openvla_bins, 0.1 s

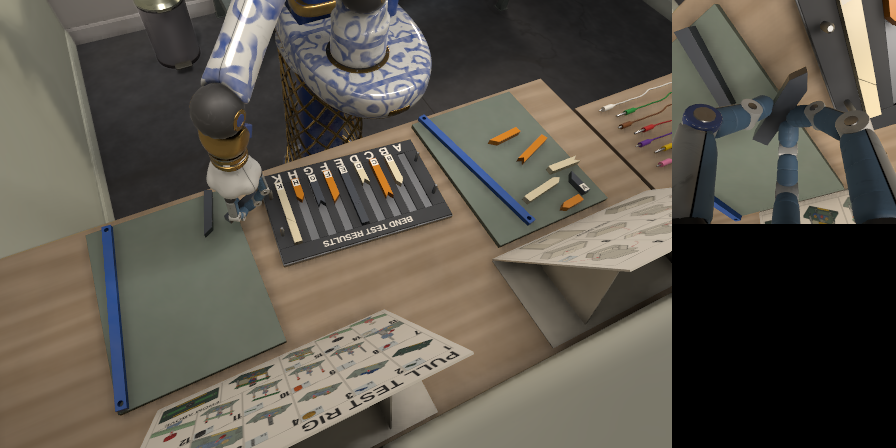R -179 -33 790, -6 48 87, 80 55 -25, 9, tips 0 -18 145, 6 8 142, -5 8 142. Base. Camera 751, 3 -50 -87

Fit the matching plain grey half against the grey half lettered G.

149 127 129 129 113 101 0 128 128 128 128 128 128 128 128 128 128 128 128
